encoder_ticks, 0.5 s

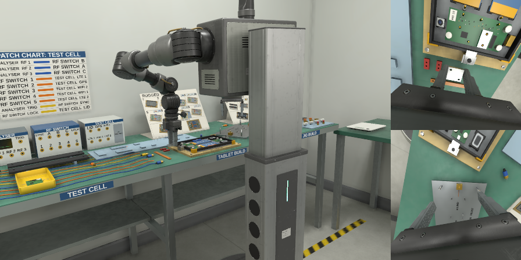R joints 98 34 -119 107 -65 -1 -152, 492 -257 142, 0 0 -100, 72 69 0, 100. L joints 83 21 -116 108 -64 -15 -91, 430 161 50, 0 0 -100, -100 -6 0, 35. Torso joints 811. Base. Camera -915 798 434, 85 -49 -21, -50 -86 -4
3161,2431,699,3267,1306,2039,319,100,2993,2287,723,3281,1317,1875,1013,35,811,0,0,2048

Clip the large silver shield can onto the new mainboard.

3162,2430,699,3268,1306,2039,321,100,3000,2164,761,3219,1277,1917,1084,0,811,0,0,2048
